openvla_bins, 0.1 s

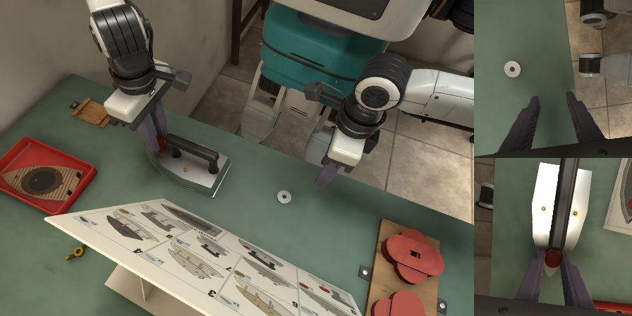R -172 -41 611, -4 52 85, -41 77 -49, 26. L 189 30 607, -4 52 85, 41 -77 49, 46. Base. Camera 580, 4 -52 -86

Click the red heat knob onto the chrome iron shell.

128 129 129 128 128 128 0 128 128 128 128 128 128 91 128 128 128
